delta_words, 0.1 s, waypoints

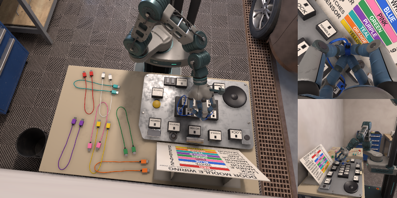R 254 907 290, 15 70 -69, -99 9 -13, 8, tips 0 -18 155, 19 0 156, 0 9 151, -9 0 151. Base. Camera 1074, 1 93 38, 100 -1 0

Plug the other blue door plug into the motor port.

R left 1 down 6 near 3 tipaway 2 cw 9 tipright 6 close 8t500516492i474500484m500486491r514500491 B500500500
